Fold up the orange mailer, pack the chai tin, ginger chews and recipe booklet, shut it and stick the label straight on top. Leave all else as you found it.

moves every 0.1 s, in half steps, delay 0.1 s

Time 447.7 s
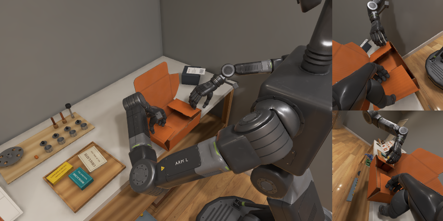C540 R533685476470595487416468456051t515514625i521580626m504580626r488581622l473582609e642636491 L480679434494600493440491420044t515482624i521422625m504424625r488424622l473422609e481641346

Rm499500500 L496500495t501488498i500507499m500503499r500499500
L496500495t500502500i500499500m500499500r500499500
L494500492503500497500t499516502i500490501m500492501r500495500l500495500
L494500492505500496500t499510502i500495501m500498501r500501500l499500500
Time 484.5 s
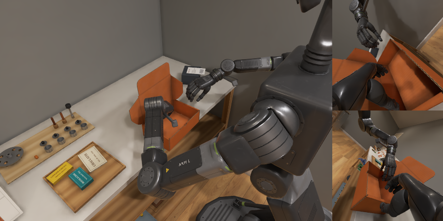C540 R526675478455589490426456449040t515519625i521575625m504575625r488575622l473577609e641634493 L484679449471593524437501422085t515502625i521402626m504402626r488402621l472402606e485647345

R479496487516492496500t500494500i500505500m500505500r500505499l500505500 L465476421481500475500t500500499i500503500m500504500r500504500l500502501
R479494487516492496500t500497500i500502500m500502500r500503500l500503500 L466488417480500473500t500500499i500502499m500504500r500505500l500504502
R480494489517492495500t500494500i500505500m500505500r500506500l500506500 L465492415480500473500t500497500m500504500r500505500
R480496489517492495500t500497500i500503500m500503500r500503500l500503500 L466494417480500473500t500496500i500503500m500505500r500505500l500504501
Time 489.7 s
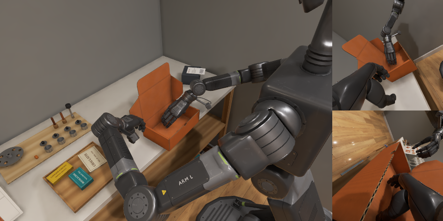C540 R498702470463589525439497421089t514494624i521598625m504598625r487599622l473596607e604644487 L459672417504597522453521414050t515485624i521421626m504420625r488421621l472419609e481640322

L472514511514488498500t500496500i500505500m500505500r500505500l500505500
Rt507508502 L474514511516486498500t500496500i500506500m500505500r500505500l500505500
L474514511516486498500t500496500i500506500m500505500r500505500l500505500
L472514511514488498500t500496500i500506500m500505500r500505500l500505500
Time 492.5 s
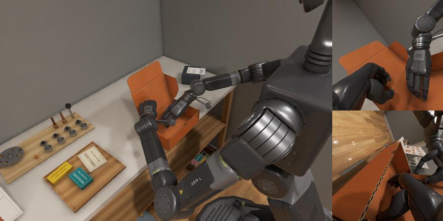C540 R498702470463589526439498421088t515495624i520599626m504598625r487599622l472597606e603644487 L475675455498582558502558419024t515472624i521434625m504433625r488435621l474434609e498660336

L518502434498514501500l498496501
L506502409498520501500r500499500
Ri504498500 L481502406500524500500l499500500
L454500415498524501500
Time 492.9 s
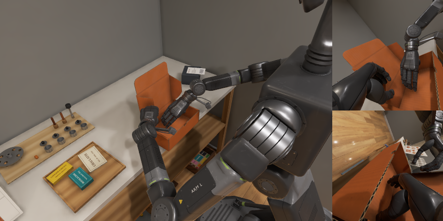C540 R498702470463589526439498421088t515495624i520599625m504598625r487599622l472597606e603644487 L477675439504582557492557418023t515472624i521434625m504434625r487433622l472430610e496656321

L437500426496520502500
Ri505498501 L450498452498514501500
L476500479
R506534500
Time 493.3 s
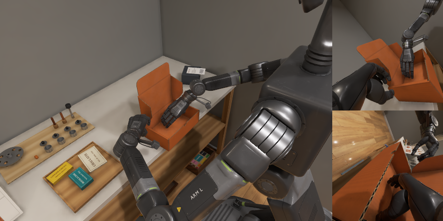C540 R498702470463589526439498421089t515495624i521599625m504598625r487599622l472597606e604644487 L469674428509582556483557419023t515472624i521434625m504434625r487433622l472431609e494652316

R506534500
Ri505498500
hold
Ri505497500 L495502504
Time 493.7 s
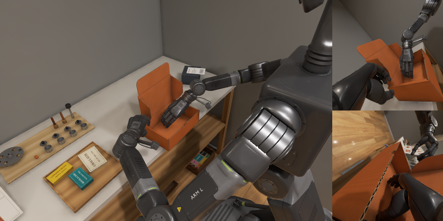C540 R498702470463589526439498421089t515495624i521599625m504598625r487599622l472597606e603644487 L469674428509583556483556419023t515472624i521434625m504434625r487433622l472431609e494652316

L493502505498500501500
Rt508511501 L493504505
Ri505497501 L495502504
hold
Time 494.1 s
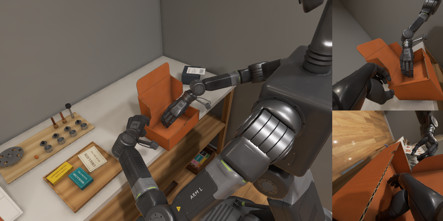C540 R498702470463589526439498421089t515494624i521599625m504598625r487599622l472597606e603644487 L468675429509583555483556419023t515472624i521434625m504434625r487433622l472431609e493652317

Ri505497502
L497498503t500501500m500499500
Rt508511502 L494472496495492498500
Rt508511502 L490436487488484496500i500499500m500498500r500499500l500499500
R506534500i505496501 L488412487481476497500m500499500
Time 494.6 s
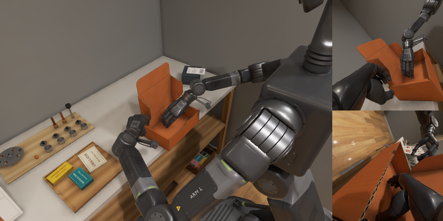C540 R498702470463589526439497421089t515495624i521599626m504598625r487599622l472597606e604644487 L467671428508584553487554417024t515473624i521434625m504434625r487433622l472431609e491648314

L493406499480472498500t500501500i500498500m500499500r500499500l500498500
Rt508512502 L497404508479470496500
L500406515480470493500t500502500m500499500r500499500
Ri504497500 L500408522480470493500
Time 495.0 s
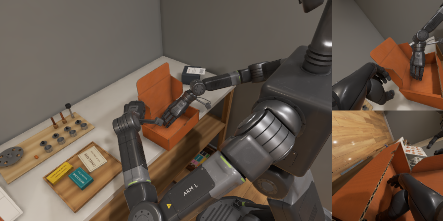C540 R498702470463589526439497421089t515494624i521599626m504598625r487599622l472597606e604644487 L466651427500591541505541409027t515474624i521432625m504432625r487432622l472429609e482636314

L501410528480468493500i500499500m500498500r500498500l500499500
L502410536477468492500m500499500
L505418543479470491500t500501500i500498500m500499500l500499500
Ri505496501 L505424554480470493500l500499500
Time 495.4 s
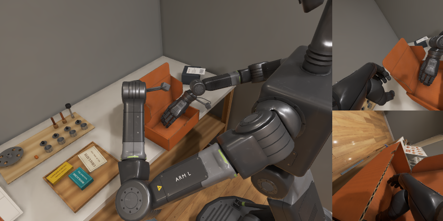C540 R498702470463589526439497421089t515494624i521599625m504598625r487599622l472597606e603644487 L467632432497596527528526408029t515475624i521431625m504431625r487430622l472428609e474629331

Rt508513503 L507432564480468493500t500502500m500499500r500499500l500498500
L509446574479468491500
L509462585479470491500i500499500m500498500r500498500
Rt508513502 L509482589480470493500
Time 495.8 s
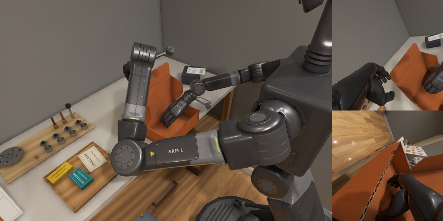C540 R498702470463589526439498421088t515495625i521599625m504598625r487599622l472597606e603644487 L469620444499599512549511414032t514477624i521430625m504430625r487429622l472427609e472618357

L510496591480470493500
Rt508512502 L511512589484474493500
Ri504495502 L513524583487480495500e535472581
L509538554492488497500e519482542
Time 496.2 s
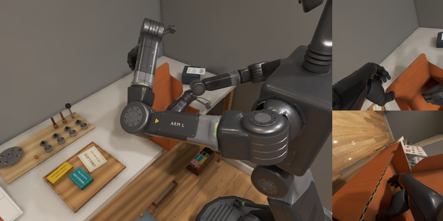C540 R498702470463589526438498421088t515495625i521599625m504598625r487599622l472597606e603644487 L472619462503600499566497425033t514477624i522429625m504428625r487428622l472427609e478609379

Rt508511501 L503548523e503504503
Rt503505501i502497501 L496556502e496524484
Rt501507501i500495501m500498500 L496556495502500499500
Rt501513502i500492501m500497500 L497538497
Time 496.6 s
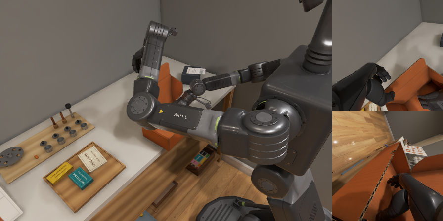C540 R498702470463589526439497421088t514495625i520599626m504598625r487599622l472597606e604644487 L473629467504600497569495427033t514477624i522429625m504428625r487428622l472427609e479612379

Rt502513502i501493501 L496516502
Rt503512502i502494501
Rt503509502i503495501 Lt501498500i499502500m500501500r500502500l500502500
Rt503507502i503496501m500501500 Lt501495500i499505500m500505500r500506500l500505500
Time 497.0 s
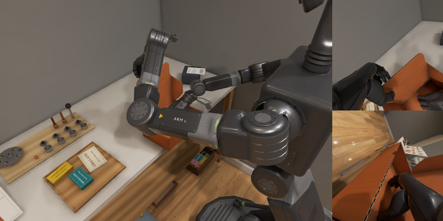C540 R499702470463589526439497421087t512495624i518598625m504595625r487599622l472597606e604644487 L474632467504600497569495428033t514477624i521429625m504428625r487428622l472427609e479613378

Rt503505501i503497501m500502500 Li500505500l500505500
Lt500495500i500505500m500505500r500506500l500505500
Rt503507501 Lt500496500i500505500m500505500r500506500l500505500
Rt504508502i503496501 Lt500496500i500505500m500505500r500506500l500505500
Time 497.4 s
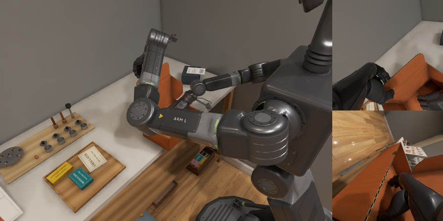C540 R499702470463589525439497421088t511494624i518598626m504597625r487599622l472597606e604644487 L474632467504600497569495428022t515471624i521435625m504434625r487435622l472433609e479613378

Rt504507502i503497501 Lt500496500i500505500m500505500r500506500l500505500
Rt504506502 Lt500496500i500505500m500505500r500506500l500505500
R502532504t504507502i503496501m500499500 Lt500496500i500505500m500505500r500506500l500505500
Rt504510502i503495501 Lt500496500i500506500m500505500r500506500l500505500
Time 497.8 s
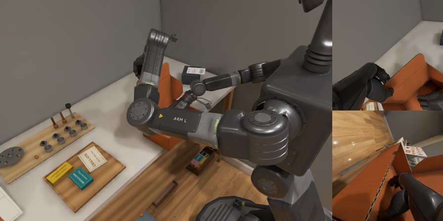C540 R499702470463589525439497421087t511495625i518598626m504597625r487599622l472597606e604644487 L474632467504600497569495428010t515466624i521441626m504441625r487443622l472439609e479613378

Rt504514502i503493501m500498500 Lt499496500i500506500m500505500r500505500l500505500
Rm500498500 Lt499495500i500506500m500505500l500505500
Rt505513502 L496502502500500500500t500495500m500505500
R503532503t505510502i503494501m501500500 L496502500508500510500t501491497i500506497m500501499r500504499l500505500
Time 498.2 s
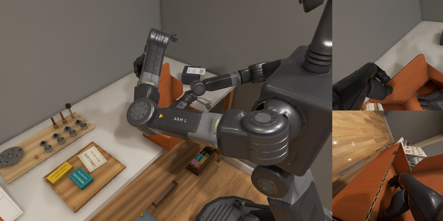C540 R499703470463589525439497421086t510496625i518599625m504595625r487599622l472597606e604644487 L474632467504600497569495428001t515463625i521447626m504447625r487448622l472446609e479613378

Rt505507501i503496501m500501500 L497504499517500521500t502480491i499512494m501503497
Rt505505501i503497501m500502500 L497504499522500528500t504471485i498517491m501506496
Rt505503501m500502500 L497506499523500529500i498518492r501505498
Ri503498501m500502500 L496510502525500529500i496519492m500507497l500501500
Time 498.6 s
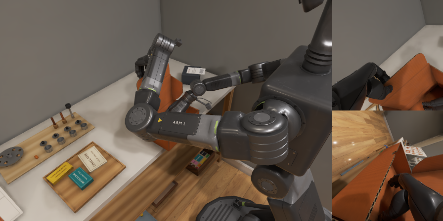C540 R499703470462589525439497421087t509496624i518599625m504596625r487599622l472597606e604644487 L473632467488599509568515428000t517460624i524447626m504448624r487450622l472449609e477618373

Rt506502501 L493516505525500529500t502473487m500506497r502506497l501502499
L494526502523500529500i497519491l502503499
R503534503 L498534501523498529500
Rt506504501 L499540498523498529500
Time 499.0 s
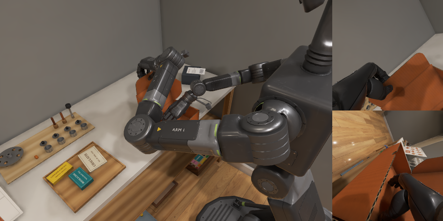C540 R499703470462589525439496421087t509496624i518598625m504597625r487599622l472597606e604644487 L473633468467591527561542433000t516460623i521447626m504449624r487450622l472449610e477625367

L497548499522498528500t503472487i499518492r501505498l501503499e507542469
R502534504 L497552499522498528500
Rt506503501 L499554498522498528500
Rt506502501 L498550496523498529500
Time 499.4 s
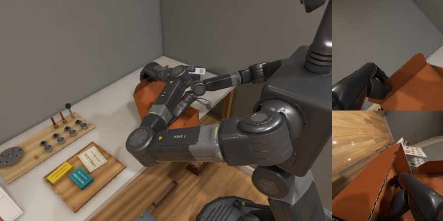C540 R499703470462589525439496421087t509495624i517598625m504597625r487599622l472597606e604644487 L473637467448575542549566443000t515458623i516446626m504447624r487449622l471450609e479633361

L498546496522498528500
Rt506501501i504499500 L498544496522498528500e518538482
L498542496525498529500e518534486
Ri504500500 L497540497525500529500
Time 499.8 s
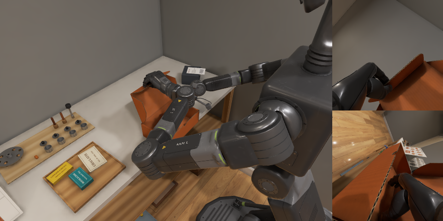C540 R499703470462589525439496421088t509495624i517598625m504597625r487599622l472597606e604644487 L474643467434554553533583456000t515459623i516446626m504448624r487450622l472451609e482640358

R504536505m500501500 L497542499522500528500
L494540500522498528500
Rt506501501 L492538501522498528500
L493530503517498519500
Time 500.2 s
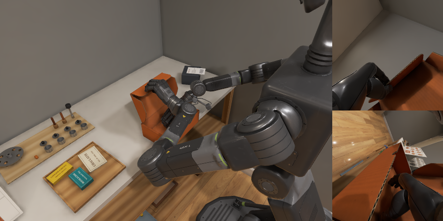C540 R498703470462589525439496421088t509495624i517598625m504598625r487599622l472597606e604644487 L475648466425528560513595472000t515459624i516446626m504448624r487450622l472451609e487646358

hold
Rt506502501 L492504501494500490500
Rt506503501i504499501 L492492501482500477500e485486489
Rm500499500 L492482501477498471500e481480491
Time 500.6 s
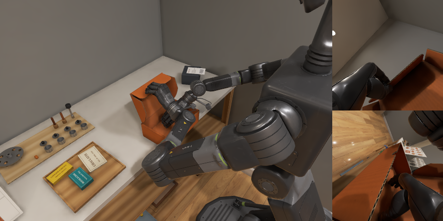C540 R498703470462589525439496421088t509495624i517598625m504598625r487599622l472597606e604644487 L475649466424522561508597476000t515459624i516446626m504448624r487450622l472451609e487647358

L492482501477498471500t503472485i503520491m501506497r501504498e482480494
L492480501477500471500
L493480503477500471500
Rt506502501 L493480503476500469500i500518492r500503499
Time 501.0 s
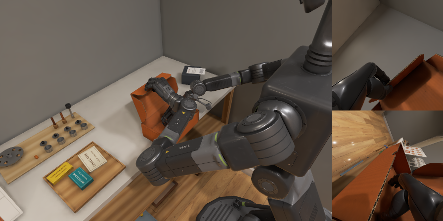C540 R498703470462589525439496421088t509495624i517598625m504597625r487599622l472597606e604644487 L475644466431548555528587460000t516460624i520447626m504448624r488451622l472451609e483642357

Rm500501500 L493482505475500471500
Rt506502501 L494480502475500471500
Ri504500501 L494480502477500471500e484464519
L494480502478500472500e485462521
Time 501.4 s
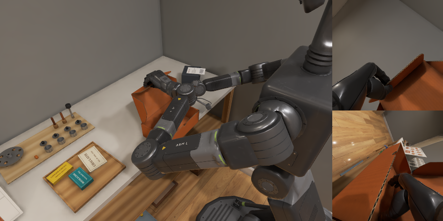C540 R498703470462589525439496421088t509495624i517598625m504598625r487599622l472597606e604644487 L475640465443569545545572446000t516460623i519447626m504448624r487451622l472451609e480636360

Rt506504501i504499500m500499500 L494480502478500472500t502475488i501516493m500504498e489466522
Rt506506502i504497501 L494486502485500480500t500489496i501507497m500502499r500501499e493478516
Rt506508502i503496501m500498500 Lt500501500i499500500m500499500r500499500
Rt506506502i504497501m500499500 Li499499500l500499500
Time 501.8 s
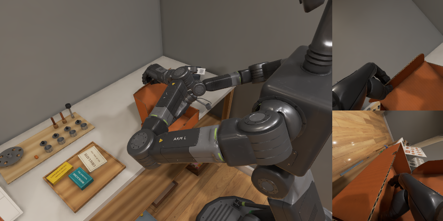C540 R498703470462589525439496421087t509495624i517598625m504597625r487599622l472597606e604644487 L475637465455582536555557439000t516460624i520446626m504448624r487450622l472451609e478631363

Lt500501500i499498500m500498500r500498500l500497500
Lt500501500i499498500m500497500r500497500l500496500
Lt500504499i499495499m500495500r500495500l500495500
R504534505t506505501 Lt499510500i500490500m500491501r500487500l499489500
